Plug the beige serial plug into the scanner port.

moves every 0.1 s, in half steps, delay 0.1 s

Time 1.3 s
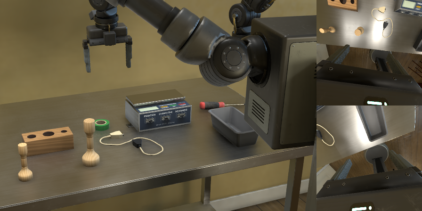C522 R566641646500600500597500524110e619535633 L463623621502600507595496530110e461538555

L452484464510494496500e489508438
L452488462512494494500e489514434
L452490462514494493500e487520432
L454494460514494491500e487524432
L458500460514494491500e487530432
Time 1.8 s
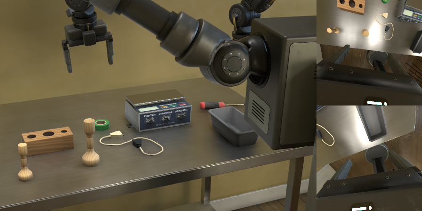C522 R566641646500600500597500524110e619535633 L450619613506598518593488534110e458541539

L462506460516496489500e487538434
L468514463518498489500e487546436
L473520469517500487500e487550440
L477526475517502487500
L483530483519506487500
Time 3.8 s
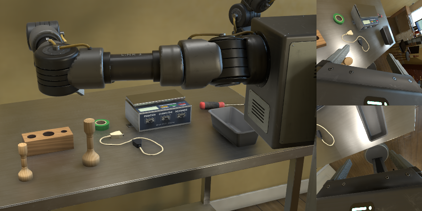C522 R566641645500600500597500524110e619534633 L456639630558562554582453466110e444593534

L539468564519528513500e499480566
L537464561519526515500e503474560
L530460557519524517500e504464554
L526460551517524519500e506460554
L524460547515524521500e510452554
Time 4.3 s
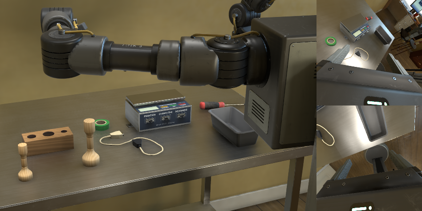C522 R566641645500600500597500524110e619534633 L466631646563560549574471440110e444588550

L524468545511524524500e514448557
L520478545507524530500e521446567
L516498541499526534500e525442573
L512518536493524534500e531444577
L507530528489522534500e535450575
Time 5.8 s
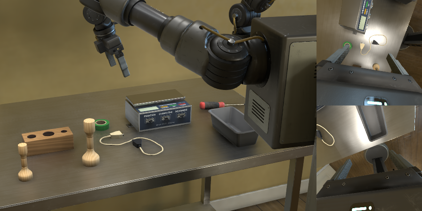C522 R566641645500600500597500524110e619534633 L469638663529595513542500409110e465562592

L498502500498502506500
hold
hold
hold
hold
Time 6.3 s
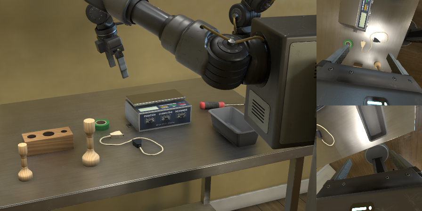C522 R566641645500600500597500524110e619534633 L469639663525596511541500409110e467561594

L498540506500500500489
L497580512500500500478e495558520
L497606516e495580526
L495604518500500500475e499580526
L495602516e507572528
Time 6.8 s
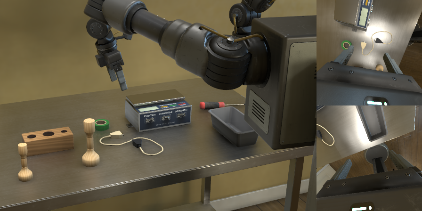C522 R566641645500600500597500524110e619535633 L468654666525596511541500409081e466570598

L497600516500500500489e511568530
L499600516e517566531
L499596516502500500491
L497586514
L496570510
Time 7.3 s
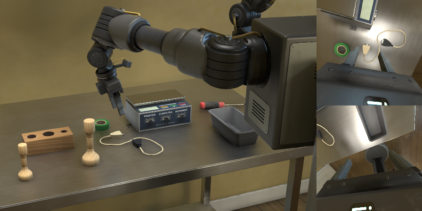C522 R566641645500600500597500524110e619535633 L467679670526596511540499409056e470588605

L498548508
L500530504
L500512502
hold
hold
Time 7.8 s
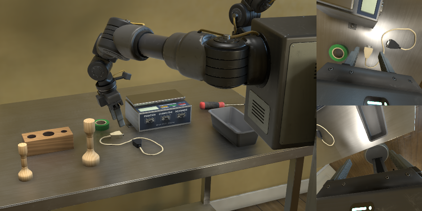C522 R566641645500600500597500524110e619535633 L467689671526596511540500409056e473596609

hold
hold
L500526500500500500491
L500552498500500500488
L502562498
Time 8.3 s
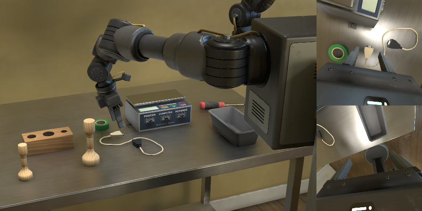C522 R566641645500600500597500524110e619535633 L467692671526596511541500409056e474597609

L500548500
L500532502
L500518500
L502508500
hold
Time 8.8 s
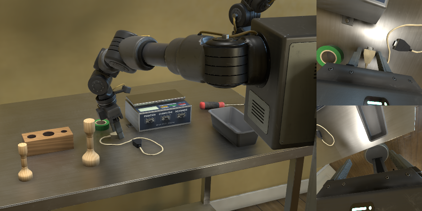C522 R566641645500600500597500524110e619535633 L467701671526596511540500409044e478606611

hold
L500500500500500500460
L500500500500500500460
L500500500500500500460
L502500500500500500465
hold
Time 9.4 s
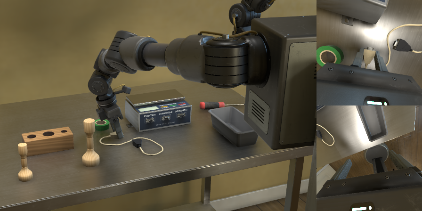C522 R566641645500600500597500524110e619535633 L467701671526596511540500409031e478607611

hold
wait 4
L512470495500482500500
L528444491500462500500
L553444482500448500500e423452429
L579470473500444500500
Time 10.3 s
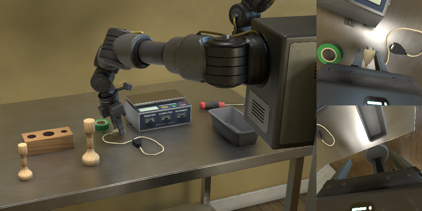C522 R566641646500600500597500524110e619535633 L469697671524596514551500414031e471602606

L593486474500442500500
L595490482500442498500
L592496500500442498500
L591498516500442498500
L591500530498442498500e540510550
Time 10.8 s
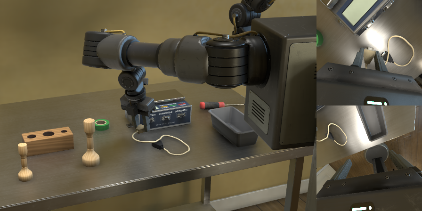C522 R566641645500600500597500524110e619535633 L490692666514596524586500450031e462601595

L590500538500442500500
L590498542500440500500
L590500540500440500500
L590500540500440500500
L586500538500442500500
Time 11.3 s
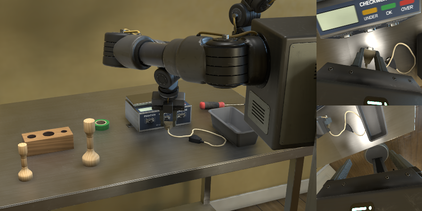C522 R566641645500600500597500524110e619535632 L513692674501596528600500498031e476605610

L568500535500452500500
L545500534500462500500
L517500531500476500500
L499498526500488500500
L491498518500494500500
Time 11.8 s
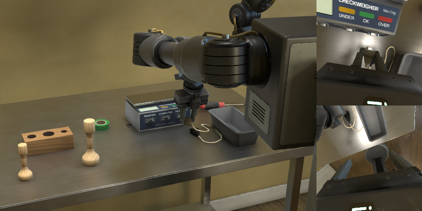C522 R566641646500600500597500524110e619535632 L528692683491596526593500536031e495608622

L495500512502496500500
hold
hold
hold
hold
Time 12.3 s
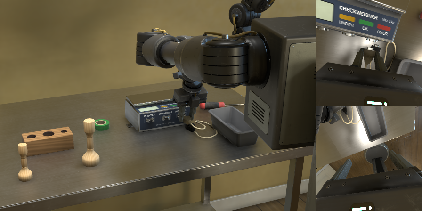C522 R566641645500600500597500524110e619535632 L526692686490596526592500538031e497608623

hold
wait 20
L496500506498498500500
L495500512
L495500514498498502500e518490511
L495500514
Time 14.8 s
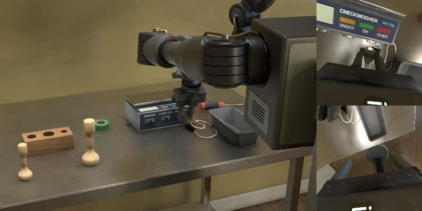C522 R566641645500600500597500524110e619535633 L525692687489596525592500539031e498607624

L497498514
L494500510
L496498506
L498500504
L498500504
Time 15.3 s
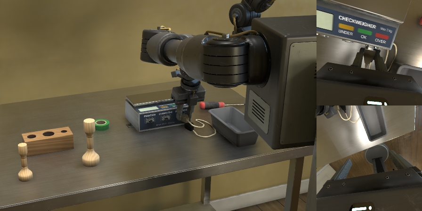C522 R566641645500600500597500524110e619535633 L525692689489596524592501539031e500606625

hold
hold
L496500508
L494500510
L493500514504500502500
L491502516506500502500
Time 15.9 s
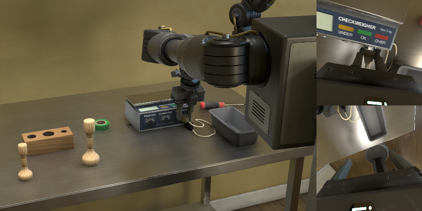C522 R566641645500600500597500524110e619535633 L525692690489597524592501539031e501606626

L491502520506500502500
L489502522506500502500
L489502522508500502500
L489502522
hold
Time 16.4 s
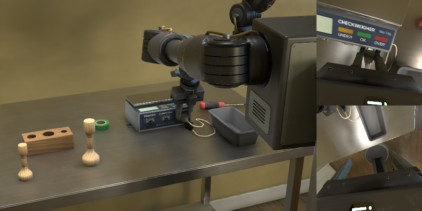C522 R566641645500600500597500524110e619534633 L524692691489596526592500538031e501607625

L489502522
hold
hold
L491502514504498502500
L494500508502498500500
L496500504
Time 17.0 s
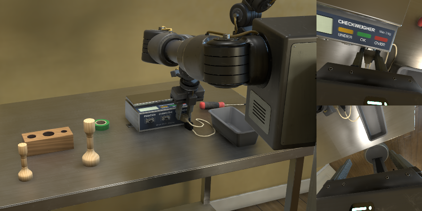C522 R566641645500600500597500524110e619535633 L524692691489596526592500539031e501607625

L500500500500500500500
L500500498500500500500
L502500496498500498500
hold
hold
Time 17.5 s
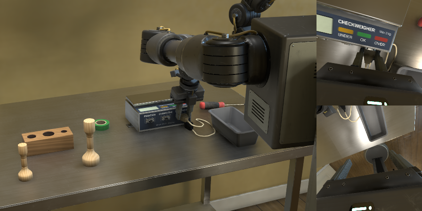C522 R566641646500600500597500524110e619534633 L524692691490596525592500539031e500606625

hold
L500500498
L500500500500500500521
hold
hold
hold
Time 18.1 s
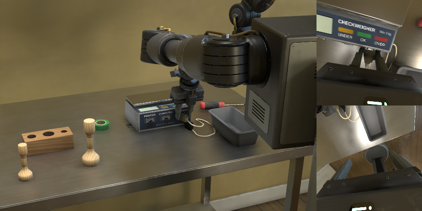C522 R566641645500600500597500524110e619534633 L524692691490596525592500539042e500607625

hold
hold
L500494500
L502470496
L505442488
L509418478e478446497
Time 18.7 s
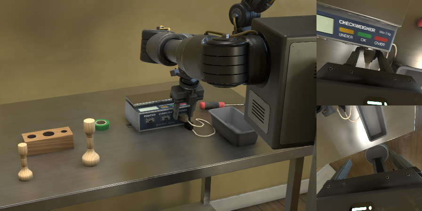C522 R566641646500600500597500524110e619535633 L524690691490596525592500539052e500606625

L513408469e476426495
L513420471e484424497
Re500500500 L511440478e492436496
L507468488e500462500
hold
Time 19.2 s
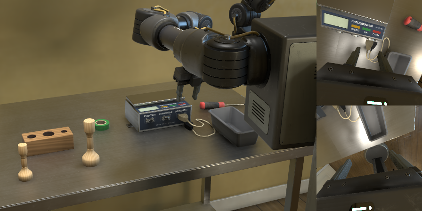C522 R566641645500600500597500524110e619534633 L527671685490596526592500539052e495590624

hold
hold
hold
L500498498
hold
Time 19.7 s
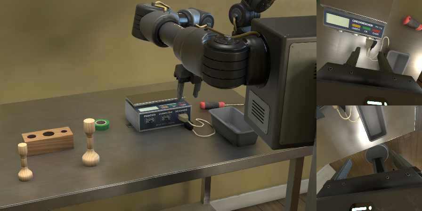C522 R566641645500600500597500524110e619535633 L527670684490596525592500539052e495588624

hold
hold
hold
hold
hold
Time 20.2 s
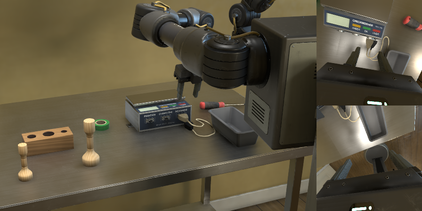C522 R566641645500600500597500524110e619535633 L527669684490596525592500539052e495588624

hold
hold
hold
hold
hold
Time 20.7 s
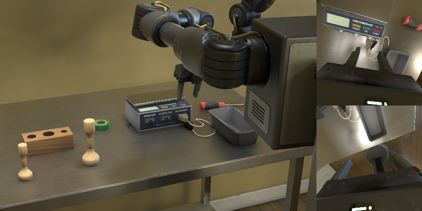C522 R566641645500600500597500524110e619535633 L527669684490596525592500539052e495588624

done
